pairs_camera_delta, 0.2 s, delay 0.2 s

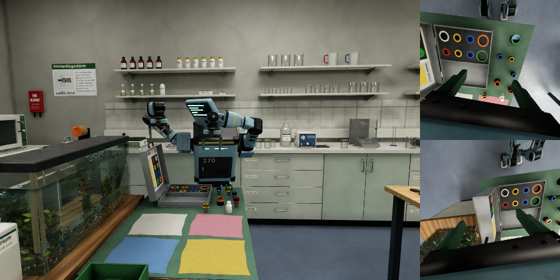R -349 -24 1862, 1 99 12, 100 -2 4, 110. L 11 55 1774, -3 100 9, 98 4 -18, 98. Base. Camera 579, -1 -99 -12

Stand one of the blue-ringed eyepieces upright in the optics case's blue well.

R: position x=+0 y=+0 z=+0 | L: position x=+10 y=+30 z=+1 rotation rx=-2.1 ry=+14.8 rz=+3.8 grip=-7
